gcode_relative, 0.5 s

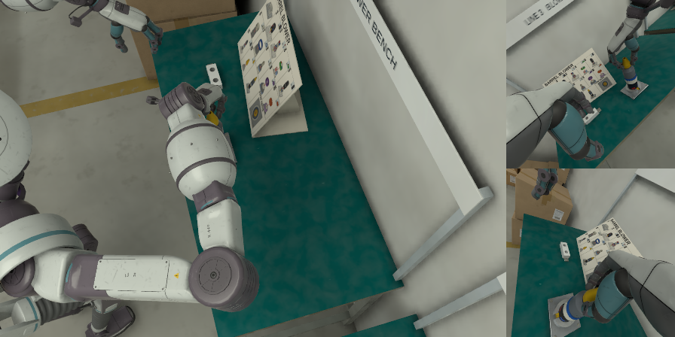R 692 -82 203, 3 -5 -100, 91 41 0, 26, tips 22 31 153, 30 76 154, 6 79 155. L 655 219 274, -1 0 -100, -80 60 0, 69, tips 22 -13 154, 30 -103 155, 6 -103 155. Base. Camera 330 -762 1340, 28 36 -89, 78 -63 -2

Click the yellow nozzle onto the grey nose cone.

T1 G91 G1 X-0.4 Y0.2 Z-7.3 A0.0 B0.0 C0.0 S8.9
T1 M100 (thumb) 0.9 8.4 -4.0
T1 M100 (index) -0.3 -5.9 -3.0
T1 M100 (middle) -0.2 -4.3 -2.3
T2 G91 G1 X0.0 Y0.0 Z0.0 A0.0 B0.0 C0.0 S69.6
